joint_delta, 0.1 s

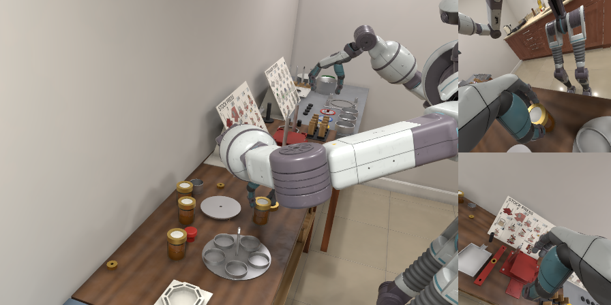R joints 1 61 40 130 64 -89 21, 481 -514 337, 0 0 -100, 100 -5 0, 80, tips 21 7 153, 34 108 154, 9 108 154. L joints 94 43 -98 99 116 -69 -87, 563 100 107, 0 0 -100, 68 73 0, 49, tips 23 -22 153, 35 -91 155, 9 -91 154. Torso joints 523. Base. Camera 307 1305 862, 27 -86 -43, -94 -33 7

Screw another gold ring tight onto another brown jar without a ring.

Rt500499500i501501500m500500500 L496499500497498502497485t504465491i497518496m500517494 B500500500
